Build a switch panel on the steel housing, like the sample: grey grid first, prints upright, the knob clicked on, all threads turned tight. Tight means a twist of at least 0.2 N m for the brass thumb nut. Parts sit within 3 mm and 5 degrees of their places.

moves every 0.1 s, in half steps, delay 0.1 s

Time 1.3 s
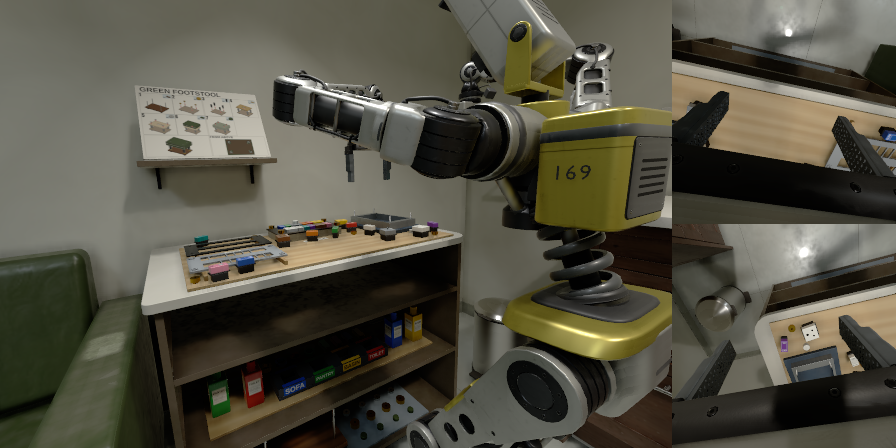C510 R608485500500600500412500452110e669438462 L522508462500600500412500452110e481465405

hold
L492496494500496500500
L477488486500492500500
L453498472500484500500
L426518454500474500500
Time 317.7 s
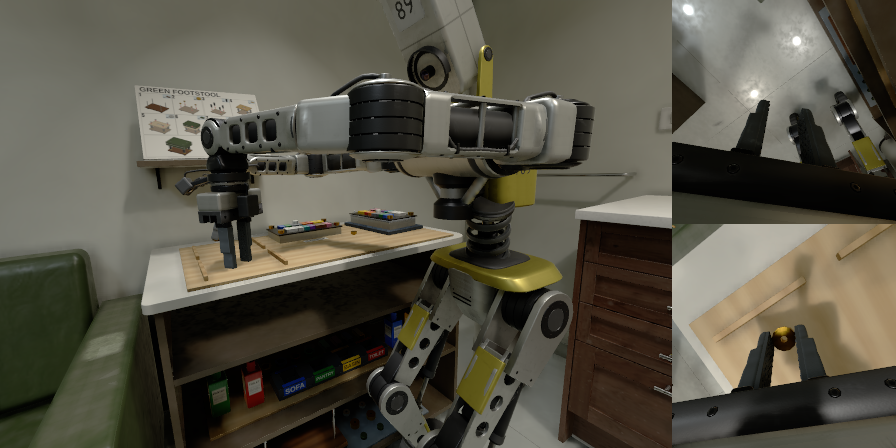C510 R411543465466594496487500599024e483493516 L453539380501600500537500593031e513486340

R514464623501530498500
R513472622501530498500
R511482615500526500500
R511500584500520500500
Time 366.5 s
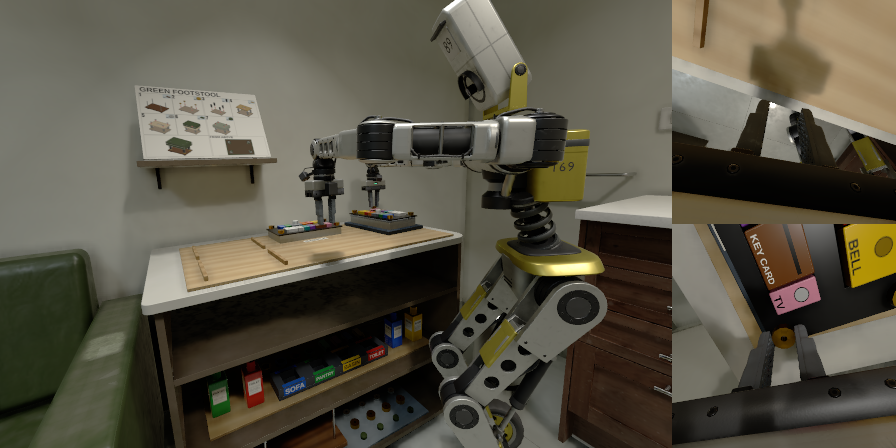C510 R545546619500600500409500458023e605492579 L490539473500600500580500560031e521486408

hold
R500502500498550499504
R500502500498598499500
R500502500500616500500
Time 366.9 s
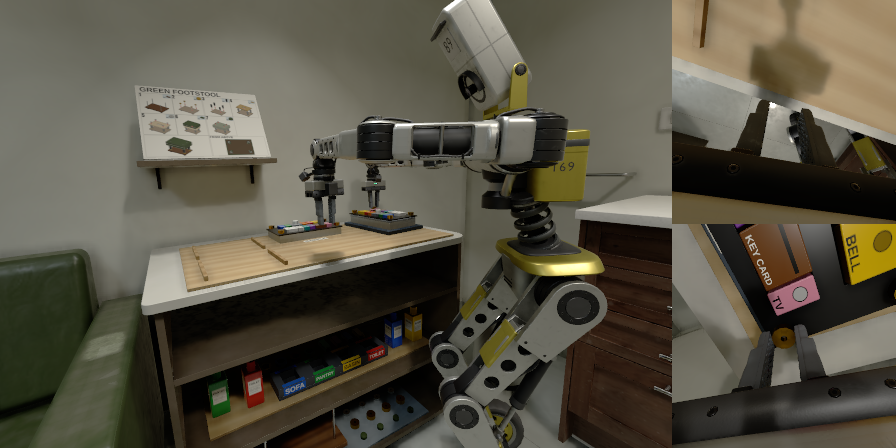C510 R545547619500600500404500471023e605492579 L490539473500600499580500560031e521486408

R500502500500618500500
R500502500500620500500
R500500500500620500500
R500500500500620500500
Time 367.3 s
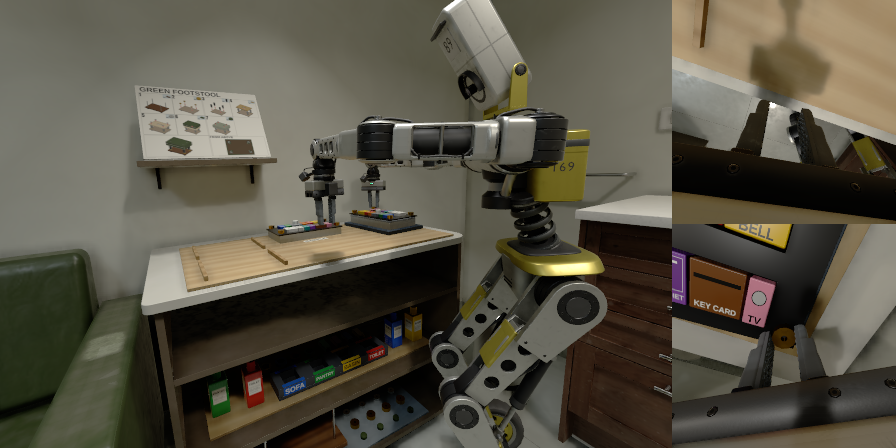C510 R545547619500600500416500555023e605492579 L490539473500600499580500560031e521486408

R500500500500620500500
R500500500500618500500
R500500500500618500500
R500500500500620500500e499496502
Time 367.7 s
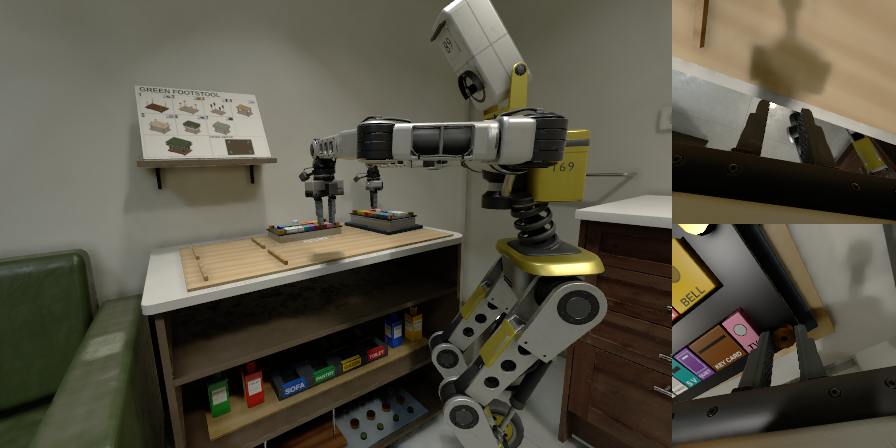C510 R545547619500600500489500599023e605493579 L490539473500600499580500560031e521486408

R500500500500620500500
R501500498500620500500
R501500498500620500500
R501500498498618499500
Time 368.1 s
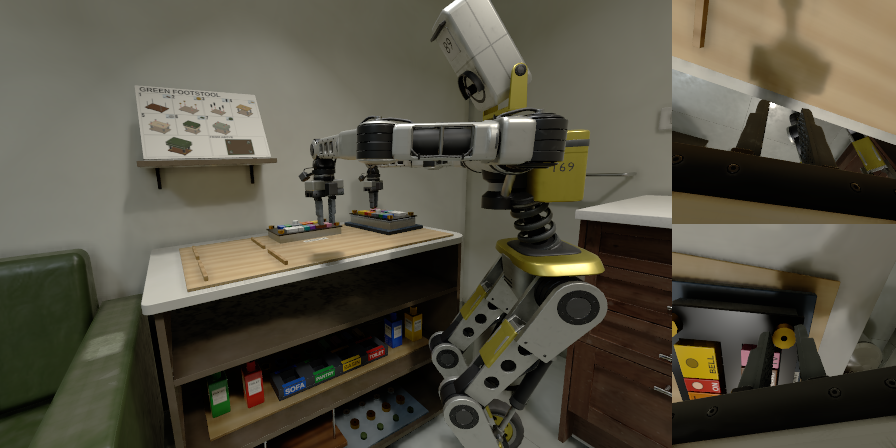C510 R545547619500600500571500571023e605492579 L490539473500600499580500560031e521486408

R501500498498618499500
R501500498500620500500
R501500498500620500500
R501500498498620499500e500496500
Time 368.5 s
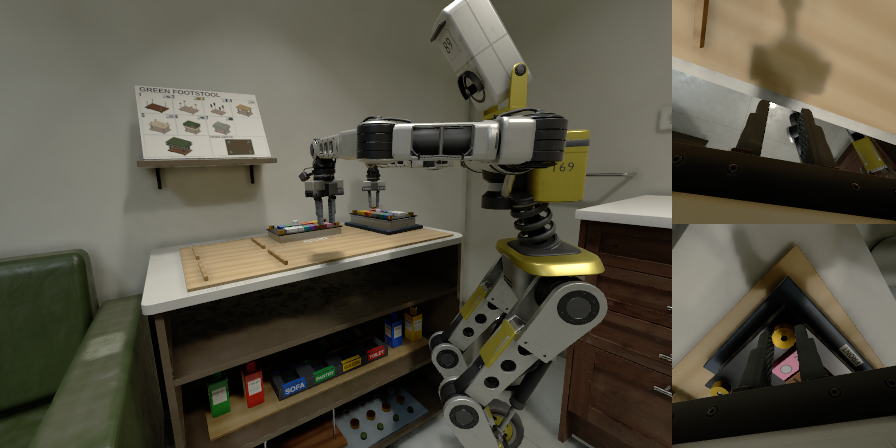C510 R545547619500600500600500490023e605493579 L490539473500600499580500560031e521486408

R501500498498618499500
R501500498500618500500
R501500498500620500500
R501500498500620500500
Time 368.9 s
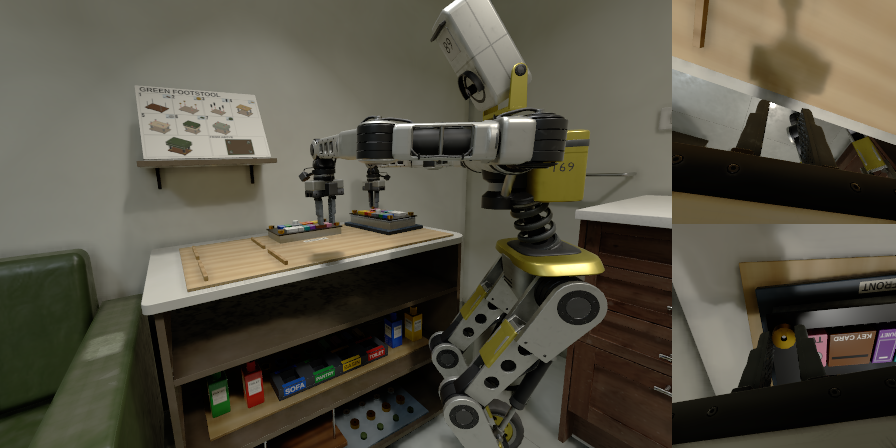C510 R545547619500600500555500417023e605492579 L490539473500600499580500560031e521486408

R501500498500604500510
R498500499500522500506
R498498499500434500500
R500500500500392500500
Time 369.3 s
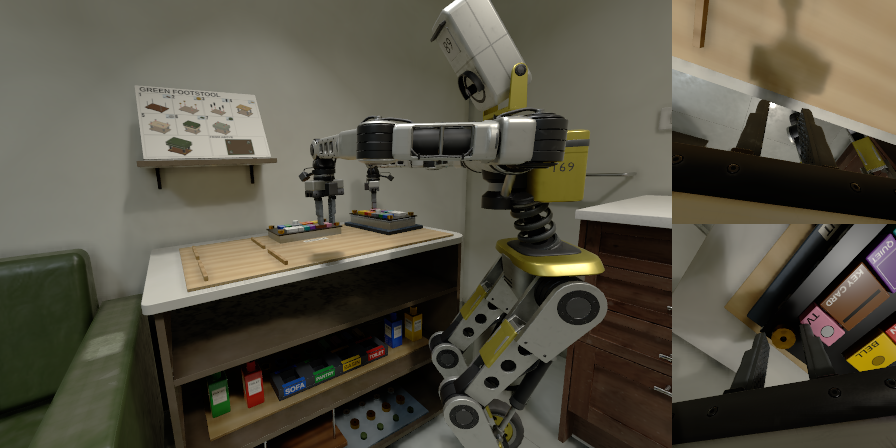C510 R545547619500600500499500400030e605493579 L490539473500600499580500560031e521486408

R500500500500386500500
R500500500500384500500
R500500500500384500500e499494502
R500500500500384500500
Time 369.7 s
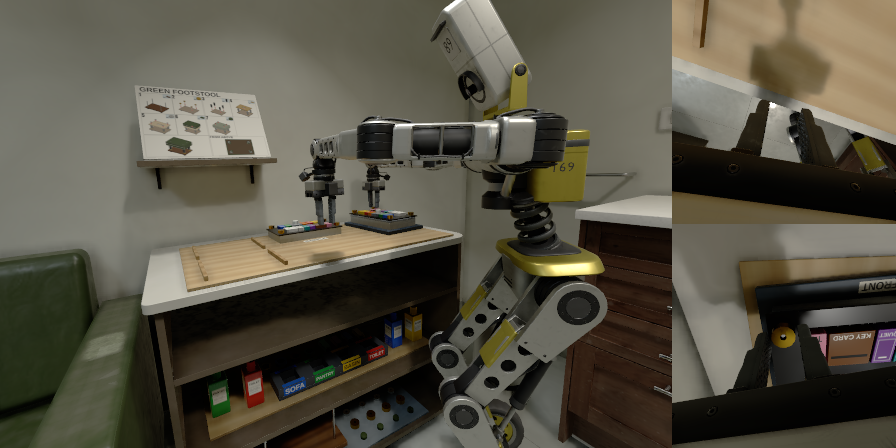C510 R545547619500600500573500432029e605493579 L490539473500600499580500560031e521486408

R499498502500384500500
R500500500500384500500
R500502500500384500500
R500500500500384500500
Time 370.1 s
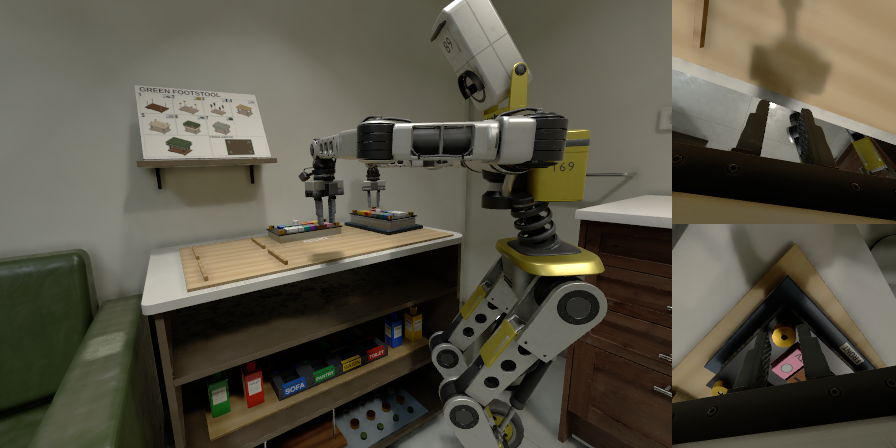C510 R545547619500600500599500511029e605492579 L490539473500600499580500560031e521486408

R500500500500386500500
R500500500500386500500
R500500500500384500500
R500500500500384500500
